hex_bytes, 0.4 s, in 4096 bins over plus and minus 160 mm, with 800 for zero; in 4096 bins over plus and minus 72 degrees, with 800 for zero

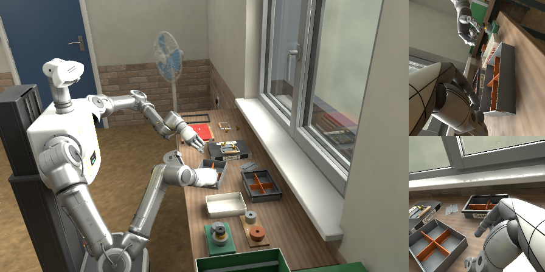R -23 725 1072, -8 70 71, 99 0 12, 24, tips 14 22 134, 16 79 135, 7 47 80, -11 44 71. L -36 761 1356, 66 75 -10, -24 33 91, 7, tips 17 -33 122, 18 -66 123, 7 -47 79, -11 -44 70. Base. Camera 837, -2 44 90, 100 4 0

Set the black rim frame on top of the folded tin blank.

800800800800800800C4C800800800800800800800800800800800800712A757977627BF647E8A800800800800800800800800800800800800800800800
